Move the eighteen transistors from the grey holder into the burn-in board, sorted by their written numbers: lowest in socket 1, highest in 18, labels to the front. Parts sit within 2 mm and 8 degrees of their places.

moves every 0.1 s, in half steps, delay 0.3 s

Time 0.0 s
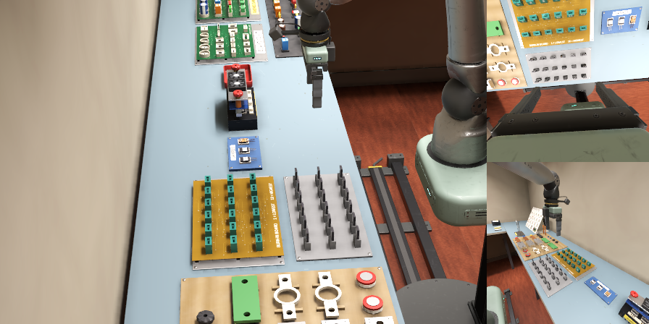C532 R531715668500600500497500600110e615645698

hold
B500505500
B500517500
B500533500
B499546501
B499553501
B500553501
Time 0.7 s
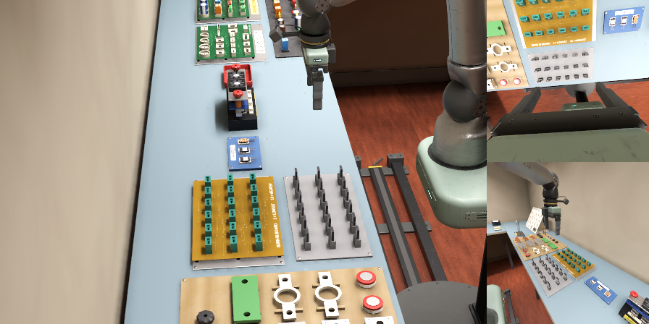C532 R531715663500600500497500600110e616645695

B500546500
B500533500
B500516500
hold
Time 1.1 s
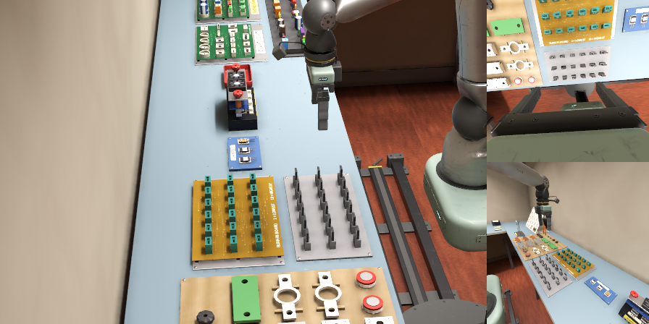C532 R532715637500600500496500600110e617645669

hold
hold
hold
hold
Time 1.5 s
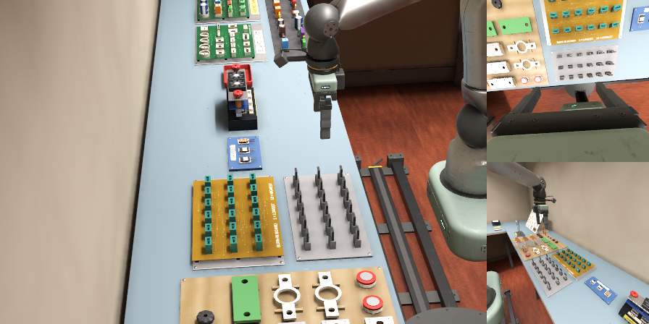C532 R533715634500600500496500600110e617645664

R508510507500500504500
R515522517499500508500
R528534528499500513500
R535546537500500517500
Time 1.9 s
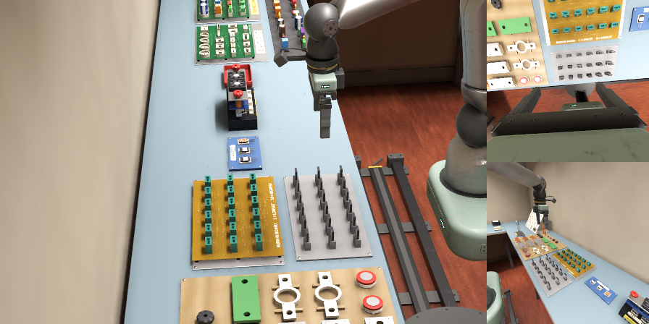C532 R533716634499600500496500600110e618645665

R545556545498500521500
R547560550500500522500
R548562553500500523500
R550562549500500523500
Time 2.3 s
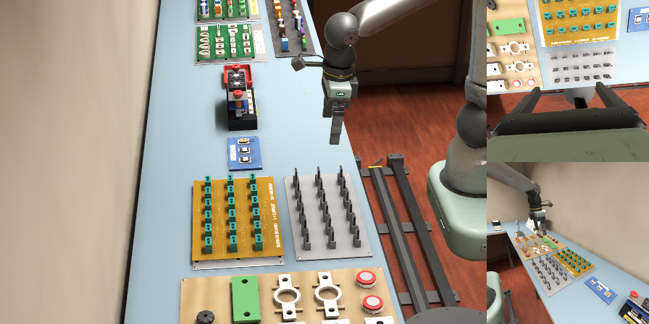C532 R541726642486599499496500600110e631644671

R545554543499500519500
R536544535501500515500
R522530526500500511500
R514516514500500506500
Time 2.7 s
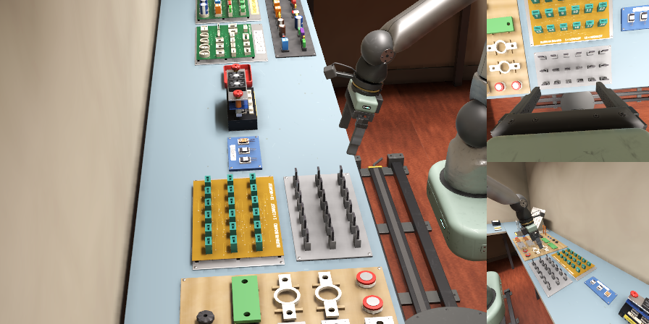C532 R551739653470595499496500600110e647646678

R506508507
R503504503499500502500
hold
hold
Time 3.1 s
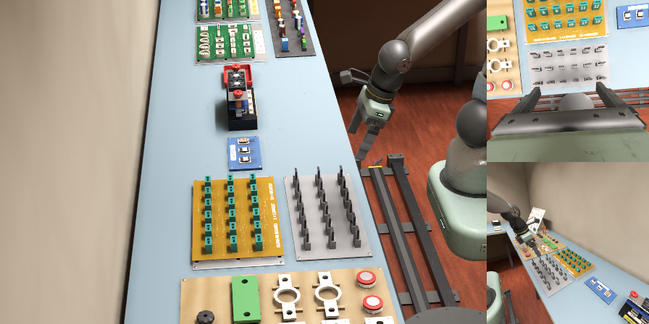C532 R555744657465593499496500600110e653647680

hold
R494510493501500496460
R488520487501500492460
R479534477501500487460
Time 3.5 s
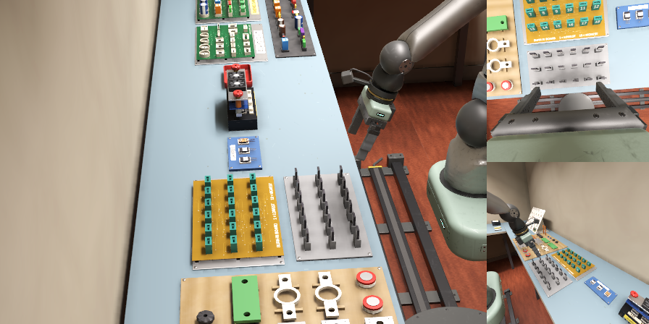C532 R555744657464593498496500600110e653647680

R476546469501500485464
R468558462501500481500
R465562458500500478500
R465564458500500477500
